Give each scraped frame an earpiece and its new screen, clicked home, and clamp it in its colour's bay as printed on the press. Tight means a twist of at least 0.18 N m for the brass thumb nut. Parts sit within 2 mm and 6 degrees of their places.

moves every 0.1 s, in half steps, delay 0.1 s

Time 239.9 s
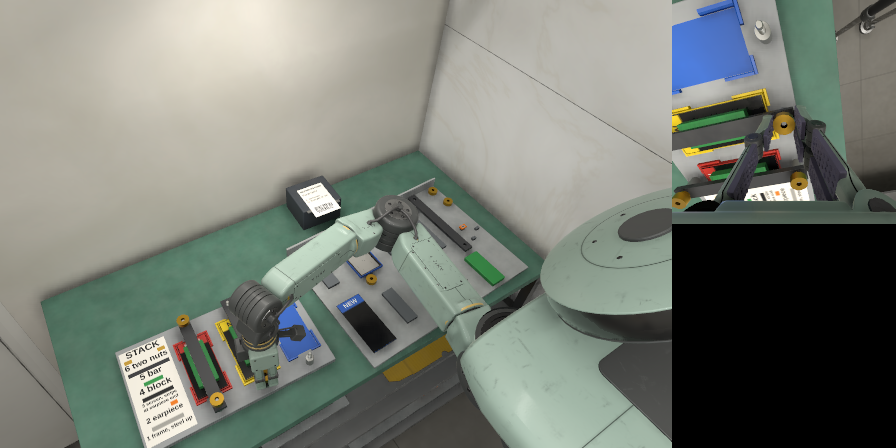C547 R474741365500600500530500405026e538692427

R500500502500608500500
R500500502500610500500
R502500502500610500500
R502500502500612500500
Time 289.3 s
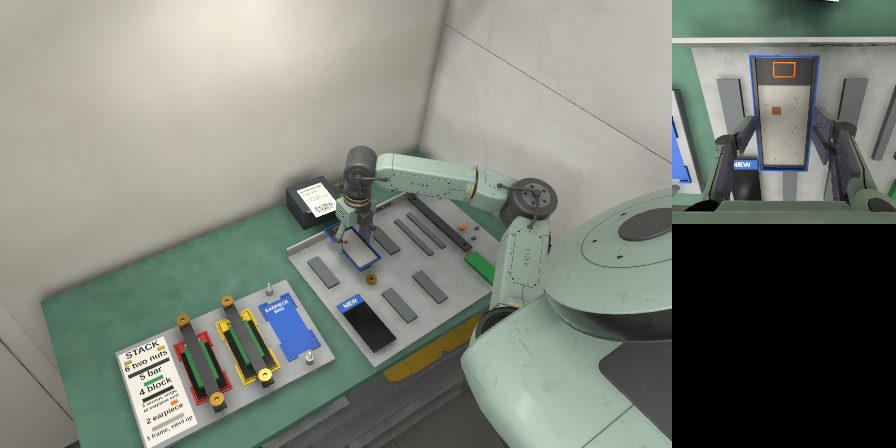C547 R520735452500600500582500557071e609681431

R439488415500504500500
R439494415
R439496415500504500500e442492510
R438498412
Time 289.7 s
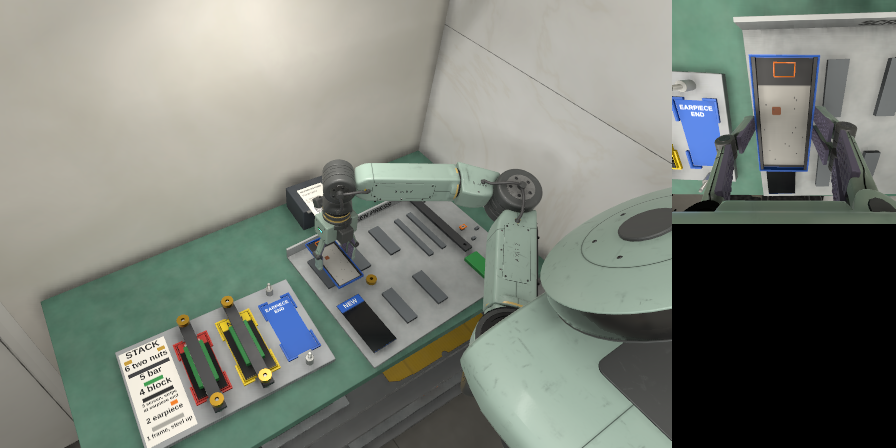C547 R508733434500600500584500555071e600676433

R438500412498504500500
R441504415
R440506413498504502500
R440510413500504500500
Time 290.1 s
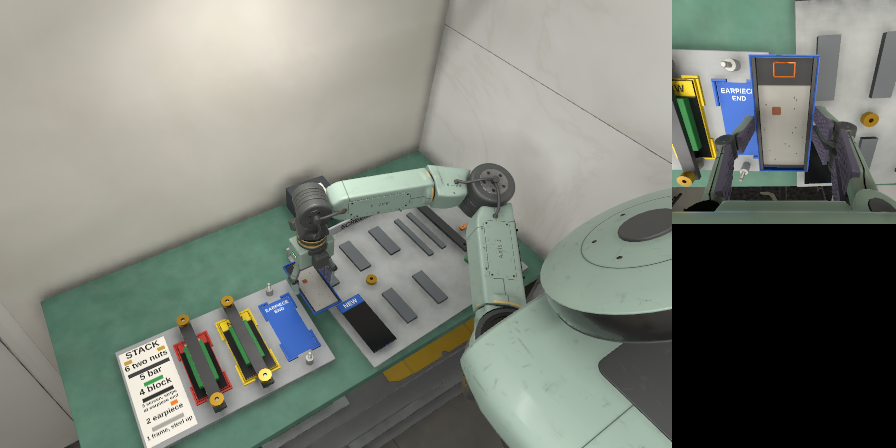C547 R495733416501600500585499553071e585674434

R446522422
R455536437500502502500
R475546466
R491544486
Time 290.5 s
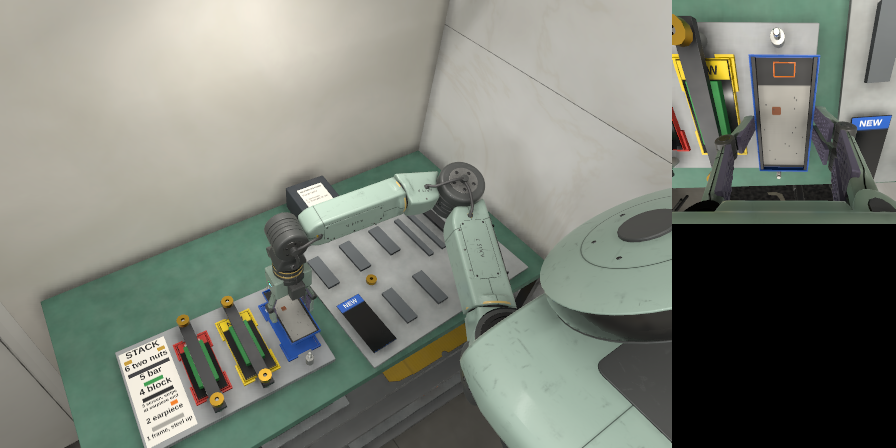C547 R484739401500600500586500551071e570673433

R498526498
R500508500500500500500
hold
hold
hold
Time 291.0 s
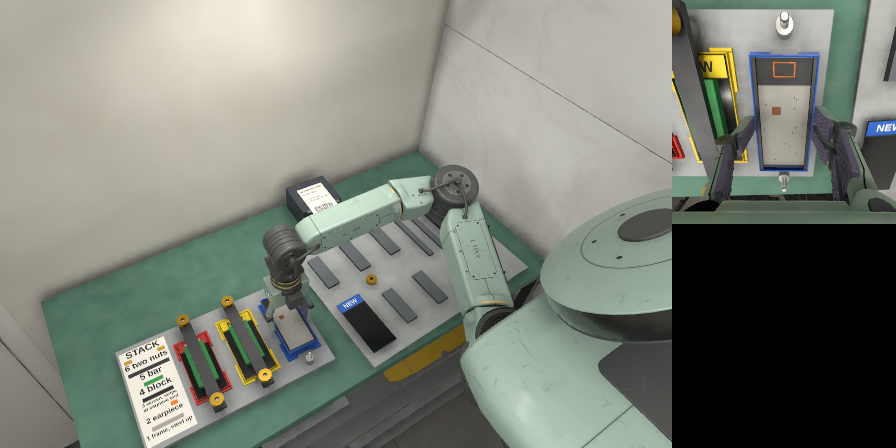C547 R484744400500600500586500551071e568675434

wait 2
R500516502
R502532502
R500532500
R500522500
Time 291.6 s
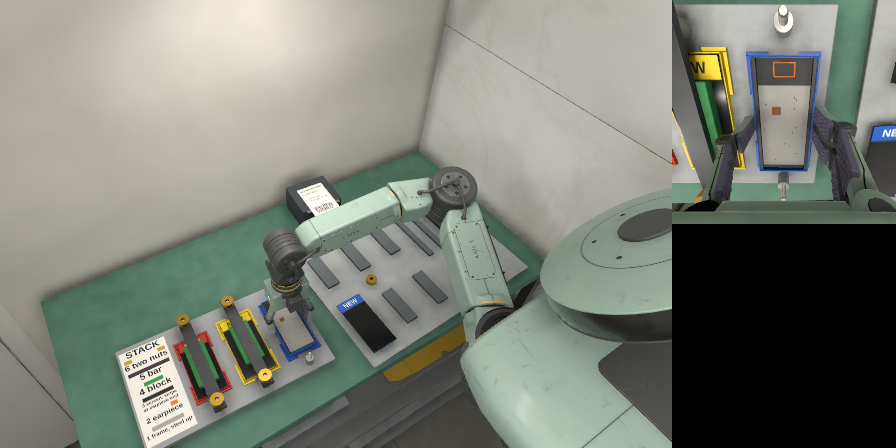C547 R484748400500600500586500551071e568677434

R500510500500498500500
hold
hold
hold
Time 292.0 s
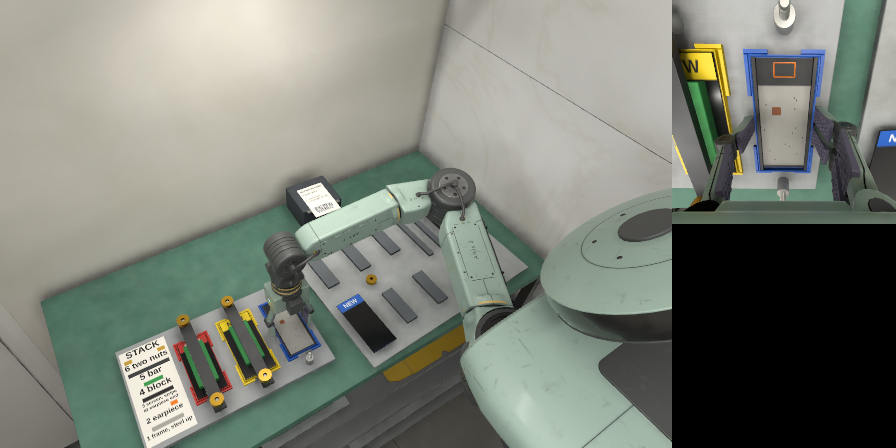C547 R484749400500600500586500551071e567678434

R500502500500500500509
hold
hold
hold
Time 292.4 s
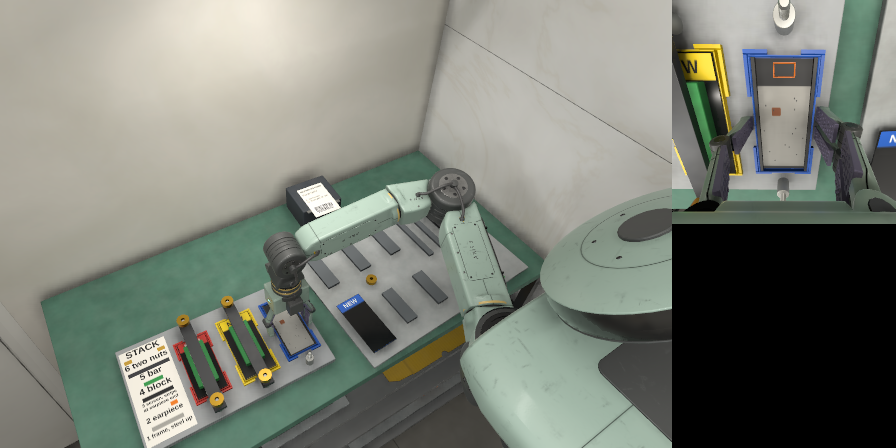C547 R484750400500600500586500551080e567678434

hold
hold
R502474500
R505448503500500500495e513484499
R521428515
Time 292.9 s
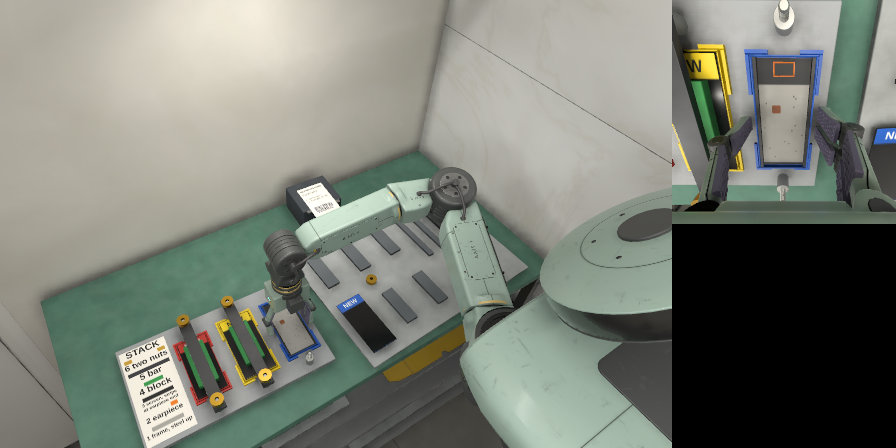C547 R484746400500600500586500551080e568677434

R540430530500500500487
R566446546
R585470558500498500485
R594486564
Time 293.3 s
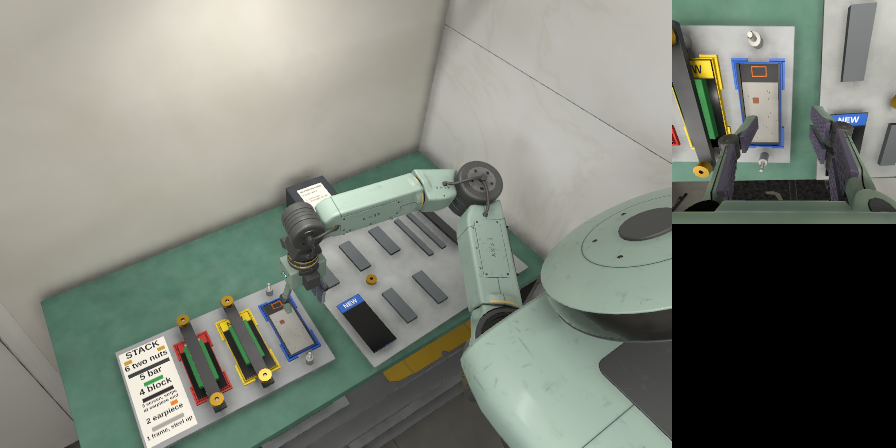C547 R494734408500600500586500551065e579672434

R596492565500498498485
R596494565500498498500
R596494567500498498487e605518479
R596494565e596522475
